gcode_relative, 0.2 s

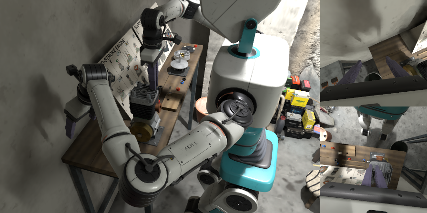R 366 44 253, 0 0 -100, -8 100 0, 12. L 509 318 230, 42 -7 -91, -18 -98 0, 93. Base. Camera 34 773 824, 29 -70 -65, -92 -39 0

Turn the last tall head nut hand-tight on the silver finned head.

T1 G91 G1 X0.0 Y0.0 Z0.0 A0.0 B0.0 C-23.1 S0.0
